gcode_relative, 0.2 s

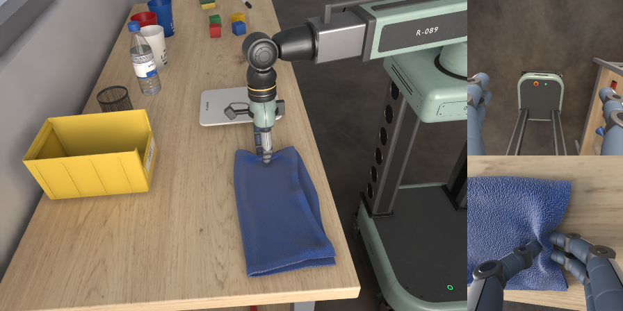R 171 -658 919, 14 0 -99, -99 -4 -14, 8, tips 0 -12 145, 12 13 147, -12 13 147. L 586 -24 1100, 0 0 -100, 0 -100 0, 126, tips 0 75 145, 12 -74 147, -12 -74 147. Camera 790 -702 1486, -74 -4 -67, 3 100 -9

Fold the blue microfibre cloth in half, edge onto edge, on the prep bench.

T1 G91 G1 X2.9 Y0.0 Z0.4 A0.0 B0.0 C0.0 S0.0
T1 M100 (index) 0.0 -2.2 0.0
T1 M100 (middle) 0.0 -1.9 0.0
T2 G91 G1 X-0.3 Y0.2 Z0.2
